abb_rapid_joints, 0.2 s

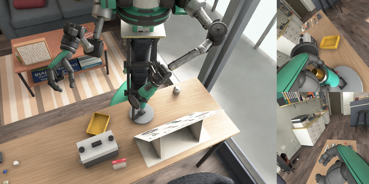R joints 47 13 6 102 -4 -90 70, 623 -348 495, 69 30 -66, 41 -91 1, 27, tips 15 26 125, 24 67 126, 7 68 126, -10 40 66, -21 39 59. L joints 81 31 -105 95 74 -34 8, 461 -21 162, -1 0 -100, -47 88 0, 39, tips 14 -20 124, 24 -75 125, 6 -74 125, -10 -41 57, -22 -42 52. Torso joints 364. Base. Camera 1107 -125 1109, -59 7 -80, 5 100 4
T_ROB_R: MoveAbsJ [46.6,13.2,6.0,102.0,-3.9,-90.3,70.1], vmax, fine, tool0;
T_ROB_R: g_MoveTo 27.2;
T_ROB_R: Set_thumb [14.7,25.6,124.5];
T_ROB_R: Set_index [23.5,67.4,125.7];
T_ROB_R: Set_middle [6.7,68.0,125.7];
T_ROB_R: Set_ring [-9.7,40.1,65.8];
T_ROB_R: Set_little [-21.4,39.3,59.4];
T_ROB_L: MoveAbsJ [80.7,31.4,-104.7,94.8,73.8,-34.2,8.0], vmax, fine, tool0;
T_ROB_L: g_MoveTo 39.4;
T_ROB_L: Set_thumb [13.9,-20.1,124.2];
T_ROB_L: Set_index [24.0,-74.5,125.4];
T_ROB_L: Set_middle [6.0,-74.4,125.5];
T_ROB_L: Set_ring [-9.7,-41.2,57.1];
T_ROB_L: Set_little [-21.9,-41.6,51.6];
Set_torso [364.3];
Set_base [0.0,0.0,0.0];

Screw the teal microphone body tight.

T_ROB_R: g_MoveTo 27.6;
T_ROB_R: Set_thumb [14.6,25.7,124.5];
T_ROB_R: Set_middle [6.7,68.7,125.5];
T_ROB_R: Set_ring [-9.8,40.0,65.6];
T_ROB_R: Set_little [-21.2,39.2,59.2];
T_ROB_L: MoveAbsJ [77.7,29.5,-99.7,86.6,98.2,-39.4,-31.2], vmax, fine, tool0;
T_ROB_L: g_MoveTo 24.9;
T_ROB_L: Set_thumb [15.7,-31.0,122.4];
T_ROB_L: Set_index [22.7,-68.3,124.5];
T_ROB_L: Set_middle [6.1,-67.9,124.0];
T_ROB_L: Set_ring [-9.8,-41.7,56.6];
T_ROB_L: Set_little [-21.3,-40.8,52.1];
Set_base [-0.1,0.0,0.0];
